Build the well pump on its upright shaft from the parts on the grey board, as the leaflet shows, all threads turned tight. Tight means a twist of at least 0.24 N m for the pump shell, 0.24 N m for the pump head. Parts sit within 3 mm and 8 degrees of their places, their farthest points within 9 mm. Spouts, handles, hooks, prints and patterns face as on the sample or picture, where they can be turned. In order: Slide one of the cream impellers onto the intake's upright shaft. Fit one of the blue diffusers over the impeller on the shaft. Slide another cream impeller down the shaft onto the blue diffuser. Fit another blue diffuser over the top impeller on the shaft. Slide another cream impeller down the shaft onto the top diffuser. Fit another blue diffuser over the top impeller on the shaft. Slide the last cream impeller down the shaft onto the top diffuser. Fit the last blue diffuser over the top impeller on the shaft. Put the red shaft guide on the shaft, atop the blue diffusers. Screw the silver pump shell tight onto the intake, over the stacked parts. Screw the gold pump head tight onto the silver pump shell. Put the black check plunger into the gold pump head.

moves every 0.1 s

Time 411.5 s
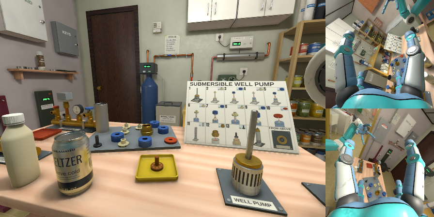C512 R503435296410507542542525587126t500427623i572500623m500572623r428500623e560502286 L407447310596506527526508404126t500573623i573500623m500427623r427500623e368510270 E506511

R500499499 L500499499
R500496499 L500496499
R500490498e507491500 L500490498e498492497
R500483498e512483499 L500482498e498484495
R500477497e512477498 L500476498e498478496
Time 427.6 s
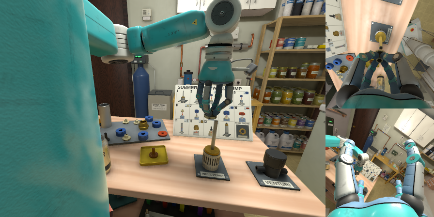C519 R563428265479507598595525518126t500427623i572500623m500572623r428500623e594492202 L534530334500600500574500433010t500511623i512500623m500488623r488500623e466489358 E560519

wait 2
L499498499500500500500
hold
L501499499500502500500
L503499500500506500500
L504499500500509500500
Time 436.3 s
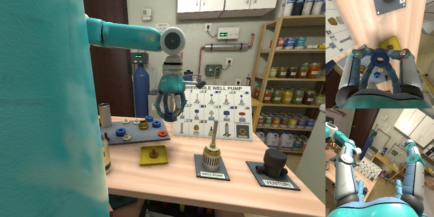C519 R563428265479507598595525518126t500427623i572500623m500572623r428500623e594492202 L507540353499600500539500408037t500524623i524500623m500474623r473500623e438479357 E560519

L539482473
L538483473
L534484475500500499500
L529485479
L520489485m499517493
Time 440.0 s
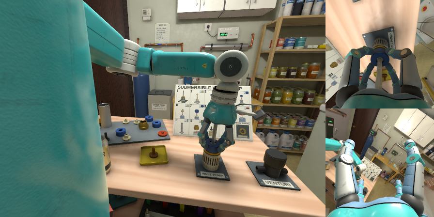C519 R563427265479507598595525518126t500427623i572500623m500572623r428500623e594491202 L538555333496600504539506408042t500527623i527500623m500472623r471500623e472498355 E560519

Lt500503500r497500500
Lm500499500r499500500
L499492500t500502500i503500500m500498500
L499483500
L500471500
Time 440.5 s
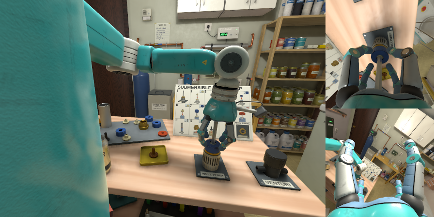C519 R563427265479507598595525518126t500427623i572500623m500572623r428500623e594491202 L538553333496600504539506408048t500530623i530500623m500469624r469500623e472496356 E560519

L500460500t500501500
L499459501
L496464503
L488476511
L478488522499501500500t500498500i498500500m500503500r502500500
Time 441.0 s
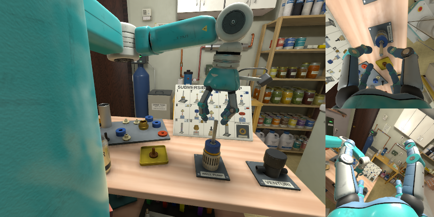C519 R563427265479507598595525518126t500427623i572500623m500572623r428500623e594491202 L537534335496600505539506408050t500531623i531500623m500468624r469500623e470487358 E560519

L470499530499503500500t500494500i490500500m500506500r510500500
L465506535499503500500i495500500r505500500
L464510537499504500500t500494500i495500500m500506500r505500500
L464512537499504500500t500494500i495500500m500506500r505500500
L463513537499504500500t500497498i495500498m500505498r505500498
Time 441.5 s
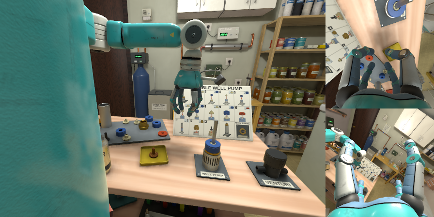C519 R563427265479507598595525518126t500427623i572500623m500572623r428500623e594491202 L517537355497600503533504406035t500524623i524500623m500475624r476500623e447480358 E560519

L463512537499505499500t500499500i499500500m500502500r501500500
L464512536499505499500t500497499i496500499m500505498r503500499
L464512537499505500500t500493498i491500497m500510497r509500497
L464512537499505500500t500500501i500500501m500500501r500500501
L464512536499505499500t500501501i502500501m500498501
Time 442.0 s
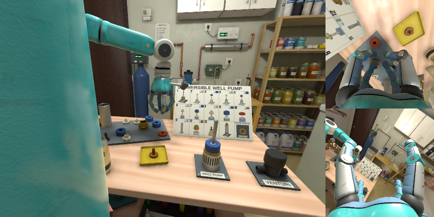C519 R563427265479507598595525518126t500427623i572500623m500572623r428500623e594491202 L500544373498600501526501403022t500518622i517500621m500483621r482500621e432472355 E560519

L463512536500505499500r496500502
L463512536500505500500
L464513536499504500500
L465514536499504499500
L467516533
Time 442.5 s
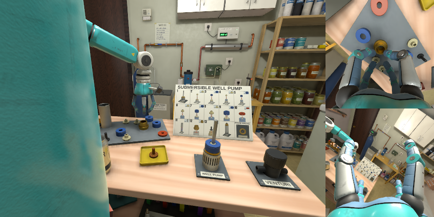C519 R563427265479507598595525518126t500427623i572500623m500572623r428500623e594491202 L480552394499600500518500402028t500521623i521500623m500479623r479500623e427471353 E560519

L471519529500502500500
L479519520500502500500
L489516510
L496509504
L498503501
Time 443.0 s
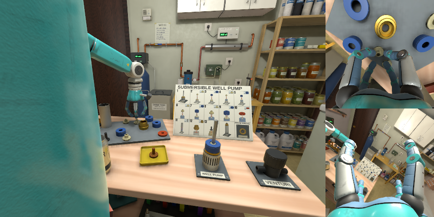C519 R563427265479507598595525518126t500427623i572500623m500572623r428500623e594491202 L469562406500600499514499401028t500521623i521500623m500479623r479500623e428478354 E560519

hold
hold
L500504501
L500509502
L500511502
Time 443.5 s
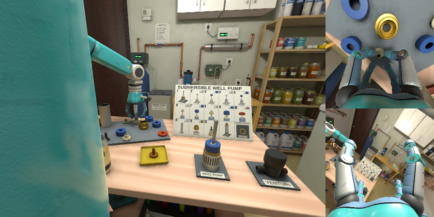C519 R563427265479507598595525518126t500427623i572500623m500572623r428500623e595491202 L469564406500600499514499401028t500521623i521500623m500479623r479500623e429480354 E560519

L500510501t500496500i496500500m500504500r504500500
L500508500t500495500i495500500m500505500r505500500
L499506500501500501500t500495500r505500500
Lt500495500i495500500m500505500r506500500
L500500500500500500500t500495500i495500500m500505500r506500500
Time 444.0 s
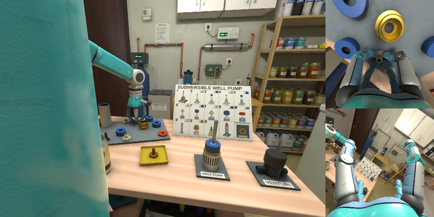C519 R563427265479507598595525518126t500427623i572500623m500572623r428500623e594491202 L469569407499600500514500401018t500515623i516500623m500484623r484500623e430484354 E560519

Lt500495500i495500500m500505500r506500500
Lt500495500i495500500m500505500r506500500
Lt500499499i498500499m500501499r502500499
Lt500495497i493500496m500508496r508500495
Lt500491494i487500492m500514492r514500491
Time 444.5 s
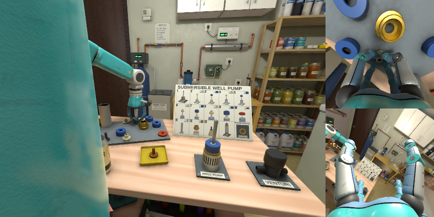C519 R563427265479507598595525518126t500427623i572500623m500572623r428500623e594491202 L469569407499600500514500401012t500512623i513500623m500486624r488500624e430484354 E560519

Lt500488493i483500490m500518490r518500489
L499497499t500489494r517500490
L499491499
L501483499m500516491
L505473495500499500500
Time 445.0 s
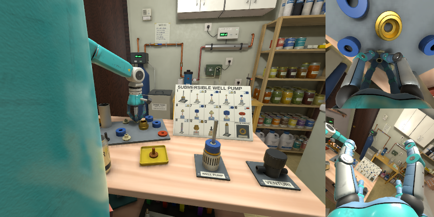C519 R563427265479507598595525518126t500427623i572500623m500572623r428500623e595491202 L469567407499600500515500401010t500511623i512500623m500488623r489500623e430481354 E560519

L510466489500498500500
L519467478500497500500
L527472468500495499500
L531478463500494500500
L533483462500493500500
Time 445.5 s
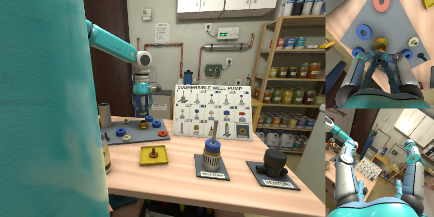C519 R563427265479507598595525518126t500427623i572500623m500572623r428500623e594491202 L481550393499600500522500402010t500511623i512500623m500488623r489500623e427470353 E560519

L535485462500492499500
L535485462500492499500
L534485461500492500500
L534485461500492500500
L534485461500492500500
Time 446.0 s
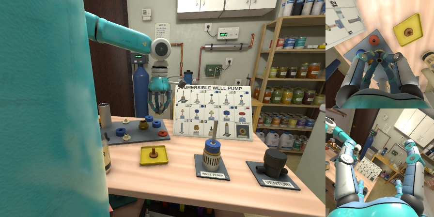C519 R563427265479507598595525518126t500427623i572500623m500572623r428500623e595491202 L500542372499600500536501407010t500511623i512500623m500488623r489500623e432471355 E560519

L534485461500492500500
L535485461500492499500
L535485461499493499500e530514507
L534485461499493500500e536513506
L533485461500494500500
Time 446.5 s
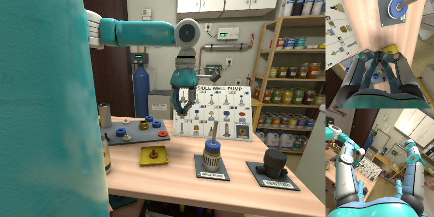C519 R563428265479507598595525518126t500427623i572500623m500572623r428500623e594492201 L517536352500600500547500412010t500511623i512500623m500488623r489500623e447480358 E560519

L531486463500495499500
L528487467500496499500
L521490475
L514493484
L506496492
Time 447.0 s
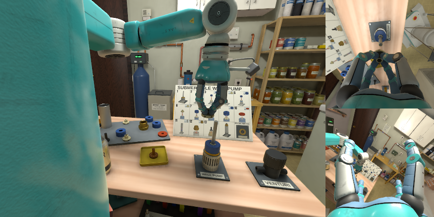C519 R563428265479507598595525518126t500427623i572500623m500572623r428500623e594492202 L532530335500600500553500415010t500511623i512500623m500488623r489500623e464485359 E560519

hold
hold
hold
L500498500
L502498500
L504499499500499501500
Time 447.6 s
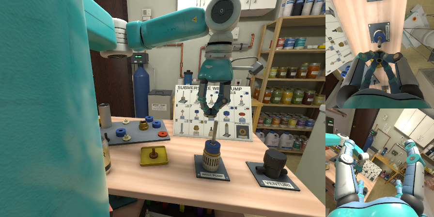C519 R563428265479507598595525518126t500427623i572500623m500572623r428500623e594492201 L533529334500600500553500415010t500511623i512500623m500488623r489500623e466485358 E560519

L505500498500498501500
L505499498
L505499499501499500500
L504500499501498500500
L504501498
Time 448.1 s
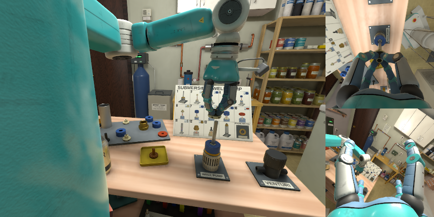C519 R563428265479507598595525518126t500427623i572500623m500572623r428500623e594492201 L536530334499600500555501417010t500511623i512500623m500488623r489500623e469486358 E560519

L504502498500499501500i485500492m500517490r516500491
L502503499
L500503500
L499504500
L499505499
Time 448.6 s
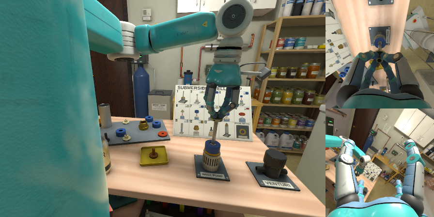C519 R563428265479507598595525518126t500427623i572500623m500572623r428500623e594492201 L537532333498600500557501418010t500511623i512500623m500488623r489500623e471487358 E560519

L500504499
L500502499
hold
hold
L499498500
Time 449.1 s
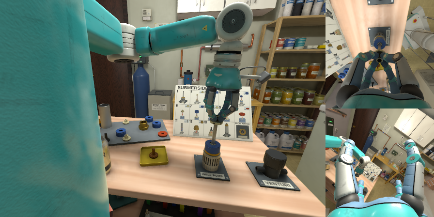C519 R563428265479507598595525518126t500427623i572500623m500572623r428500623e594492201 L538534333498600500556501417010t500511623i512500623m500488623r489500623e471488357 E560519

hold
hold
L499506500
L499514500
L499520499
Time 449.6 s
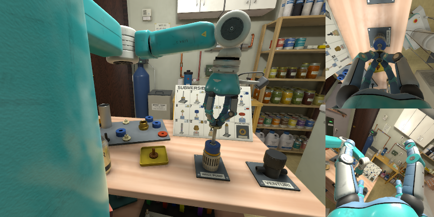C519 R563428265479507598595525518126t500427623i572500623m500572623r428500623e594492202 L537538333498600500556501417010t500511623i512500623m500488623r489500623e470489357 E560519

L500524499
L500524500
L499520500
L499513499
L499508499t500492496i488500494m500513493r512500494
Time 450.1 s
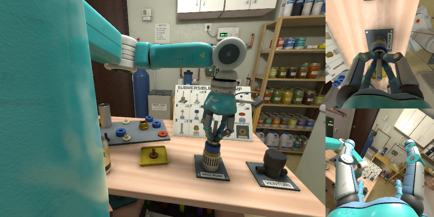C519 R563428265479507598595525518126t500427623i572500623m500572623r428500623e594492201 L538549333498600500557501418010t500511623i512500623m500488623r489500623e470495356 E560519

L500503500t500497499i496500498m500505498r504500498
L499501500t500501500i501500500m500499500r499500500
Lt500502500i502500500m500498500r498500500
Lt500503500i503500500m500497500r497500500
hold
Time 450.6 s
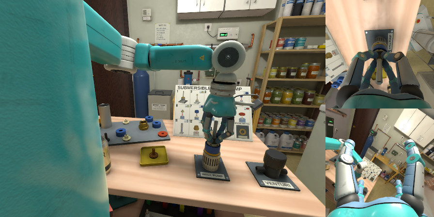C519 R563428265479507598595525518126t500427623i572500623m500572623r428500623e594492201 L538550333498600500557501418015t500513623i514500623m500485623r486500623e470496356 E560519

hold
L500489500t500503500i503500500m500497500r496500500
L500478500t500512500i511500500m500489500r488500500
L500468499t500519500i518500500m500482500r481500500
L498463501
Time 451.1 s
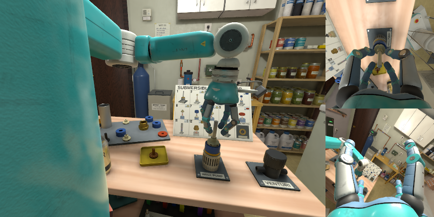C519 R563428265479507598595525518126t500427623i572500623m500572623r428500623e594492201 L538542333498600500556501417035t500525623i523500623m500476623r476500623e470492357 E560519

L493467509i511500500
L486476519500501500500
L478487531500503500500
L472495540500505500500
L470499544500506500500
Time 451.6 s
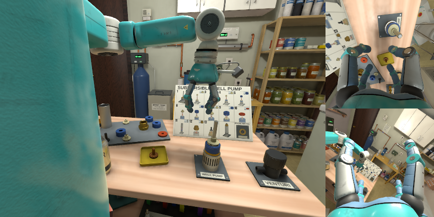C519 R563428265479507598595525518126t500427623i572500623m500572623r428500623e594492201 L527532349498600501552501415055t500534623i534500623m500466623r466500623e458483359 E560519

L469501545500506500500
L469503545500507500500
L469503545500508500500
L469502545500508500500
L469502545500508500500
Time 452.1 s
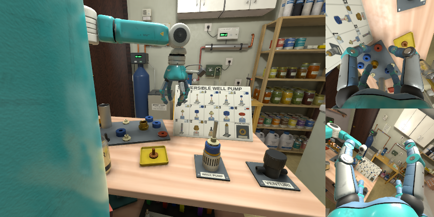C519 R563428265479507598595525518126t500427623i572500623m500572623r428500623e594492201 L510534374499600500540501408055t500534623i534500623m500466623r466500623e442476358 E560519

L469503544499508500500
L469503545500508500500
L469502545500508499500
L469503544500508500500
L470506544500508500500
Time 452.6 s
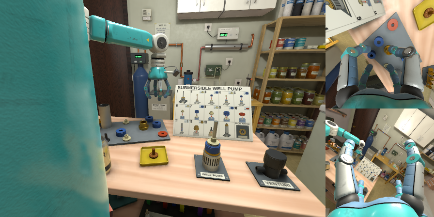C519 R563428265479507598595525518126t500427623i572500623m500572623r428500623e594492202 L495536397500600500527500404055t500534623i534500623m500466623r466500623e436474356 E560519

L472512542500507500500
L476523535500506500500
L481534526501506500500
L488542515501505500500
L495542506500504500500
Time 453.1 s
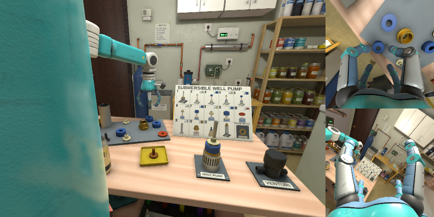C519 R563428265479507598595525518126t500427623i572500623m500572623r428500623e594492201 L484554414500600500515500401055t500534623i534500623m500466623r466500623e441484357 E560519

L498533502
L499521500
L500509499
L500502499
hold
hold
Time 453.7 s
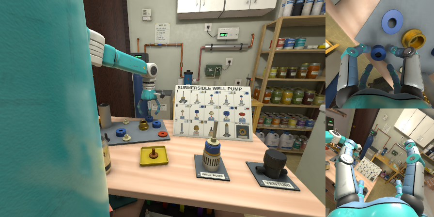C519 R563428265479507598595525518126t500427623i572500623m500572623r428500623e594492201 L484562415500600500514500401055t500534623i534500623m500466623r466500623e444490357 E560519

L499503502
L498509503
L499512502501500500500
L499511502t500496500i496500500m500504500r505500500
L499509501t500495500i495500500m500505500r506500500
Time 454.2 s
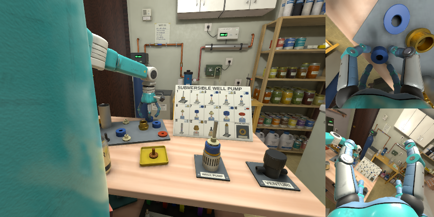C519 R563428265479507598595525518126t500427623i572500623m500572623r428500623e594492201 L483567416500600501514500401055t500534623i534500623m500466623r466500623e446493357 E560519

L499507500t500495500m500505500
Lt500495500i495500500m500505500r506500500
Lt500495500i495500500m500505500r506500500
Lt500495500i495500500m500505500r506500500
Lt500495500i495500500m500505500r506500500
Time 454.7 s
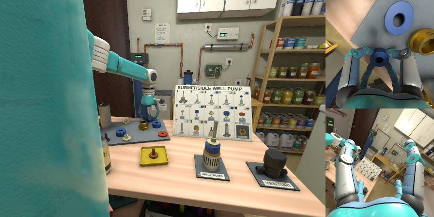C519 R563428265479507598595525518126t500427623i572500623m500572623r428500623e594492201 L483569416500600501514501401040t500526624i527500623m500473624r474500624e447494357 E560519

Lt500497499i496500499m500505498r505500498
Lt500493497i490500496m500511496r511500495
Lt500489495i483500493m500517493r517500492
L500499500t500488495i483500493m500517493r517500492
Lr517500493
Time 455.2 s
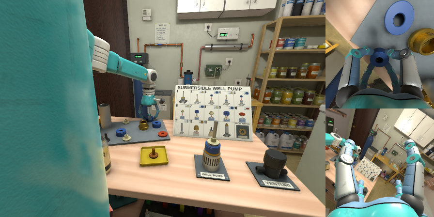C519 R563428265479507598595525518126t500427623i572500623m500572623r428500623e594492201 L483569416500600501514501401037t500525623i526500623m500474623r476500623e447494357 E560519

L500497499
L500490499
L499481500
L500468499500499500500
L503457495500498500500
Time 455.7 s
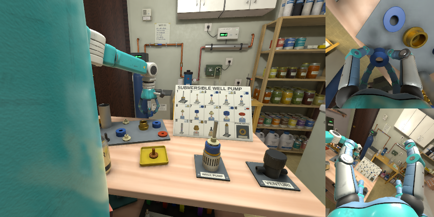C519 R563428265479507598595525518126t500427623i572500623m500572623r428500623e594492201 L484559416500600501515501401037t500525623i526500623m500474623r476500623e445490357 E560519

L509453487500498500500
L514456477500497500500
L520467466500496500500
L525478458500495500500
L527485455500495500500
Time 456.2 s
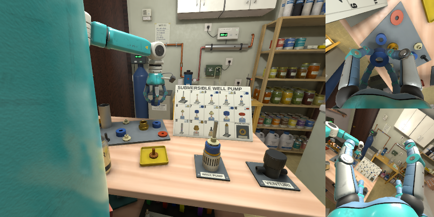C519 R563428265479507598595525518126t500427623i572500623m500572623r428500623e594492202 L494541399499600501522501403037t500525623i526500623m500474623r476500623e437477356 E560519

L528489454500496499500
L528490453499495499500
L528490453499495500500
L528490453500495500500
L529491454500495500500
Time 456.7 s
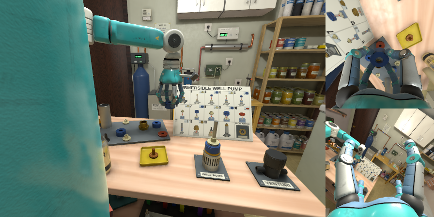C519 R563428265479507598595525518126t500427623i572500623m500572623r428500623e594492201 L510536373499600501531501405037t500525623i526500623m500474623r476500623e439475357 E560519

L529490454500495499500
L528490453500495499500
L528490453500496500500
L528490454499496500500
L526491456
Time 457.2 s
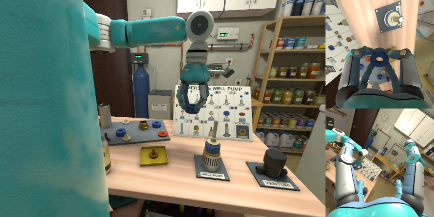C519 R563428265479507598595525518126t500427623i572500623m500572623r428500623e594492201 L525532347500600500538501408037t500525623i526500623m500474623r476500623e452481359 E560519

L523492460500498499500
L518493470
L511495480
L505497490
hold
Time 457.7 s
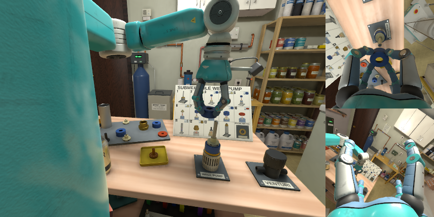C519 R563428265479507598595525518126t500427623i572500623m500572623r428500623e594492201 L532530335500600501539501408037t500525623i526500623m500474623r476500623e464485359 E560519

hold
hold
L504499498
L508500496
L510501495
L509502495
